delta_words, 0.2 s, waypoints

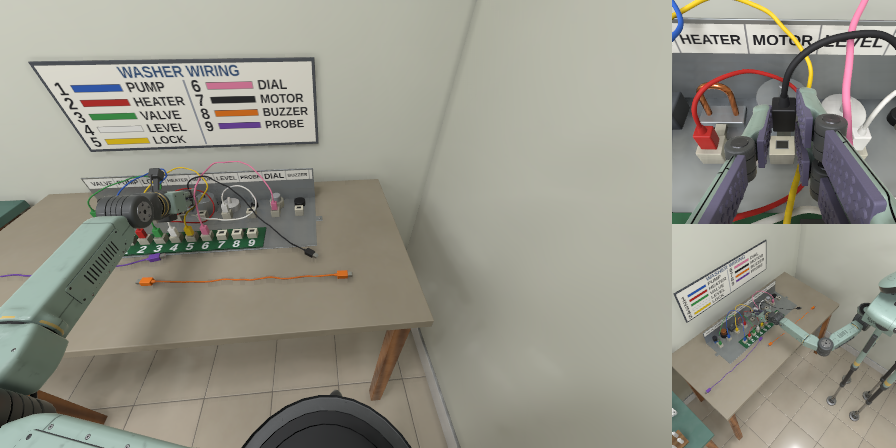R -440 438 608, -7 48 88, 100 -1 8, 17. Base. Head -5 42. Camera 552, 0 67 74, 100 0 0

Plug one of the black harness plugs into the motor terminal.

R left 1 down 27 away 12 tipaway 0 close 17 B500500500 E499500
